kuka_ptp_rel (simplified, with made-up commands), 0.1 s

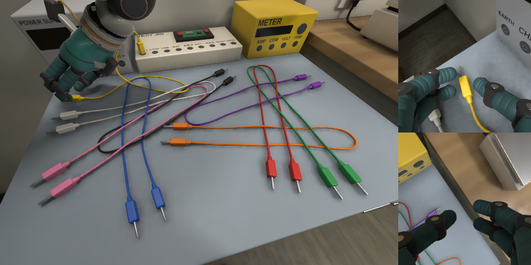R joints 65 81 -45 108 -105 104 -22, 451 -420 232, 15 -32 -94, -51 -84 20, 18, tips 0 -18 145, 12 18 147, -12 17 147. L joints 95 17 -114 67 -101 92 35, 515 170 30, 17 72 -67, 81 -49 -31, 19, tips 0 19 145, 12 -17 147, -12 -17 147. Torso joints 487. Base. Head -15 52. Camera 181 -19 236, 59 -15 -79, -25 -97 0

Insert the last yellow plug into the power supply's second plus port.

R: GRIP(18.3)
L: PTP_REL {A1 -0.30, A2 -0.26, A3 -0.09, A4 -0.52, A5 -0.12, A6 -0.17, A7 -0.12}
L: GRIP(19.2)
